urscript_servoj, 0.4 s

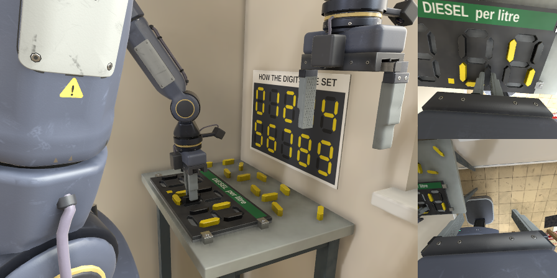R joints -24 14 -5 90 -18 83 22, 422 -170 277, 0 0 -100, 0 -100 0, 110. L joints -13 25 -14 125 -29 31 23, 371 210 37, 5 0 -100, -2 -100 0, 13. Torso joints 535. Base. Camera 102 -439 360, 42 87 -25, 90 -44 0
servoj([-0.4127, 0.2363, -0.0938, 1.5794, -0.3118, 1.4473, 0.3777]) # right
rq_move(0) # right
servoj([-0.2193, 0.4279, -0.2367, 2.1854, -0.4979, 0.5388, 0.4023]) # left
rq_move(225) # left
set_torso([0.535])
set_base([0.000, 0.000, 0.0000])

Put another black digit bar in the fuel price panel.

servoj([-0.2127, 0.4667, -0.2461, 2.1878, -0.5102, 0.4958, 0.4095]) # left
rq_move(255) # left
set_base([0.000, 0.000, -0.0005])
